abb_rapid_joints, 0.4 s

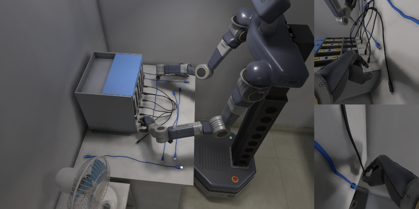R joints -19 39 58 42 -86 -106 60, 346 -340 32, -81 5 -59, -7 -100 2, 0, tips 14 36 125, 16 58 127, 7 44 66, -10 42 59, -22 40 53. L joints 9 20 6 67 56 -68 -138, 588 168 68, 72 -9 -68, 7 100 -5, 9, tips 15 -30 125, 15 -64 125, 7 -43 74, -10 -40 66, -22 -39 60. Torso joints 630. Base. Camera 391 948 1234, 8 -63 -77, -99 -11 -2
T_ROB_R: MoveAbsJ [-19.0,38.5,57.9,41.7,-85.6,-106.2,59.5], vmax, fine, tool0;
T_ROB_R: g_MoveTo 0.2;
T_ROB_R: Set_thumb [14.3,36.2,124.7];
T_ROB_R: Set_index [15.6,58.4,126.7];
T_ROB_R: Set_middle [6.7,44.3,66.3];
T_ROB_R: Set_ring [-10.0,41.6,58.8];
T_ROB_R: Set_little [-21.7,40.5,53.4];
T_ROB_L: MoveAbsJ [9.2,20.1,6.0,66.9,55.7,-67.8,-138.1], vmax, fine, tool0;
T_ROB_L: g_MoveTo 8.9;
T_ROB_L: Set_thumb [15.0,-29.6,124.8];
T_ROB_L: Set_index [15.4,-63.5,125.3];
T_ROB_L: Set_middle [6.6,-43.4,73.8];
T_ROB_L: Set_ring [-9.8,-40.0,66.0];
T_ROB_L: Set_little [-21.5,-39.2,59.6];
Set_torso [630.3];
Set_base [0.0,0.0,0.0];

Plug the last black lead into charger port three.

T_ROB_R: MoveAbsJ [-24.4,34.6,56.3,51.1,-86.0,-101.5,49.5], vmax, fine, tool0;
T_ROB_R: g_MoveTo 0.0;
T_ROB_R: Set_thumb [14.8,43.8,122.4];
T_ROB_R: Set_index [16.6,50.1,124.4];
T_ROB_R: Set_middle [6.6,44.2,65.7];
T_ROB_R: Set_ring [-10.6,41.7,58.5];
T_ROB_R: Set_little [-21.4,40.4,53.8];
T_ROB_L: MoveAbsJ [9.3,20.0,6.0,67.1,55.7,-68.0,-138.2], vmax, fine, tool0;
T_ROB_L: g_MoveTo 8.4;
T_ROB_L: Set_thumb [14.8,-29.6,124.8];
T_ROB_L: Set_index [15.3,-63.6,125.3];
T_ROB_L: Set_middle [6.6,-43.4,73.9];
T_ROB_L: Set_ring [-9.9,-39.9,65.9];
T_ROB_L: Set_little [-21.3,-39.2,59.7];
Set_base [0.1,-0.1,0.0];
